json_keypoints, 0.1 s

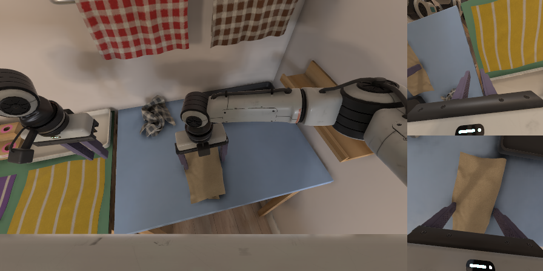R 409 -3 25, 1 -7 -100, 21 -98 7, 114. L 387 308 112, 10 -2 -100, -11 99 -4, 30. Base. Head 0 56. Camera 141 0 574, 56 0 -83, 0 -100 0
{"right": {"points": [407.7, 5.8, 144.2, 395.3, 62.9, 19.7, 423.0, -68.2, 29.3]}, "left": {"points": [376.0, 311.3, 231.2, 384.6, 333.2, 110.9, 390.3, 283.4, 112.6]}, "base": [0.0, 0.0, 0.000], "head": [0.000, 0.976]}

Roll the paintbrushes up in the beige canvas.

{"right": {"points": [409.8, 0.5, 150.3, 398.2, 58.4, 27.0, 424.2, -70.1, 34.1]}, "left": {"points": [372.4, 308.2, 230.7, 385.1, 324.9, 109.9, 385.6, 274.8, 113.5]}}
